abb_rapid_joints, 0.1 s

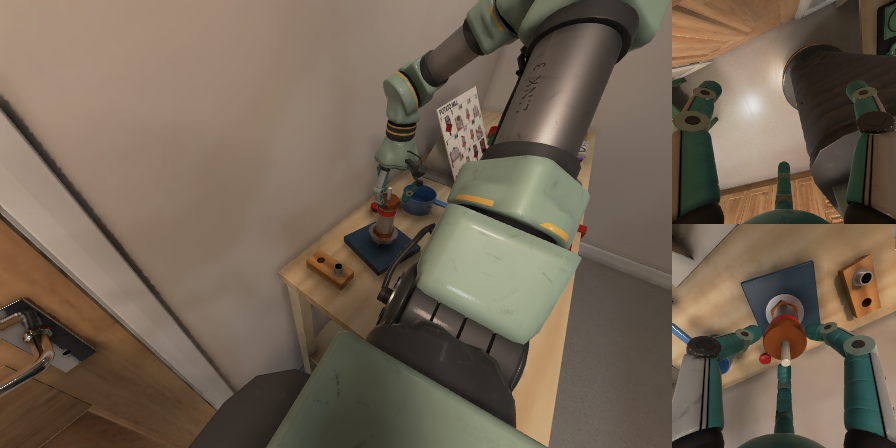R joints 7 138 -50 109 -60 58 120, 228 -594 187, 0 -1 -100, 94 35 0, 55, tips 0 -37 147, 33 16 147, -28 17 146. L joints 159 18 -142 141 149 -48 171, 283 136 222, 0 0 -100, 0 -100 0, 142, tips 0 82 147, 71 -41 147, -71 -41 147. Torso joints 308. Base. Head -59 41. Camera 67 -75 551, 39 -64 -66, -85 -52 0
T_ROB_R: MoveAbsJ [7.5,137.9,-49.9,109.4,-59.6,57.7,120.5], vmax, fine, tool0;
T_ROB_R: g_MoveTo 55.5;
T_ROB_R: Set_thumb [0.0,-37.2,146.6];
T_ROB_R: Set_index [33.2,16.5,146.6];
T_ROB_R: Set_middle [-28.3,17.0,145.7];
T_ROB_L: MoveAbsJ [159.4,18.5,-142.3,141.2,149.4,-47.9,170.5], vmax, fine, tool0;
T_ROB_L: g_MoveTo 142.1;
T_ROB_L: Set_thumb [0.0,82.0,146.6];
T_ROB_L: Set_index [71.1,-41.1,146.5];
T_ROB_L: Set_middle [-71.1,-41.0,146.5];
Set_torso [307.5];
Set_base [0.0,0.0,0.0];
Set_head [-58.6,41.0];

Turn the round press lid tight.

T_ROB_R: MoveAbsJ [12.1,143.8,-47.5,111.5,-64.8,58.0,128.5], vmax, fine, tool0;
T_ROB_R: g_MoveTo 59.4;
T_ROB_R: Set_thumb [0.0,-37.5,146.6];
T_ROB_R: Set_index [33.6,17.0,146.5];
T_ROB_R: Set_middle [-32.3,18.0,145.7];
T_ROB_L: MoveAbsJ [159.5,18.5,-142.3,141.3,149.4,-47.9,170.5], vmax, fine, tool0;
Set_base [-0.1,0.1,0.0];
